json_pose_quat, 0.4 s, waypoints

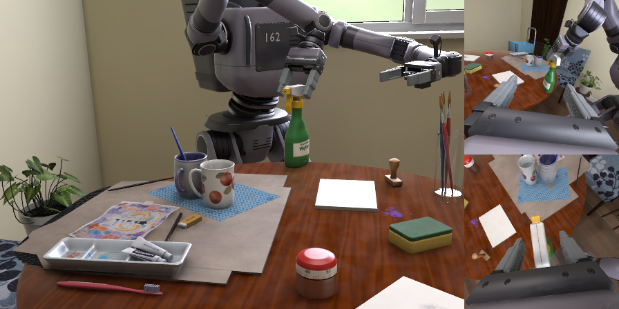R 441 -192 205, 20 -56 -81, -94 -34 1, 70. L 535 97 222, -9 -99 -11, -100 9 0, 94. Camera 1504 -1045 425, -82 50 -28, 53 85 -3
{"right": {"position": [0.441, -0.192, 0.205], "rotation": [0.182, 0.779, -0.544, 0.254], "gripper": 0.070}, "left": {"position": [0.535, 0.097, 0.222], "rotation": [0.491, 0.503, -0.550, 0.451], "gripper": 0.094}}

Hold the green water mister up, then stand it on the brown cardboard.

{"right": {"position": [0.441, -0.191, 0.206], "gripper": 0.010}}
